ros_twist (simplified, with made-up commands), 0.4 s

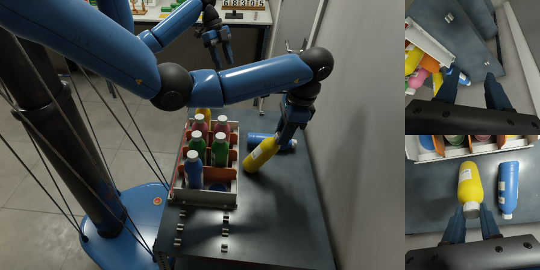R 599 -37 1018, -11 -1 -99, -5 100 0, 28. L 417 299 1052, 35 -35 -87, 71 71 0, 46. Base. Camera 442 -555 1517, -9 71 -70, 99 12 -2

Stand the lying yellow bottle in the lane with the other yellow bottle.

right_twist: {linear: {x: -0.034, y: 0.001, z: 0.049}, angular: {x: 0.05, y: -0.24, z: 0.37}}
right_gripper: {position: 0.018}
left_twist: {linear: {x: 0.000, y: 0.000, z: 0.000}, angular: {x: 0.00, y: 0.00, z: 0.00}}
left_gripper: {position: 0.046}
cmd_vel: {linear: {x: 0.000, y: 0.000}, angular: {z: 0.000}}
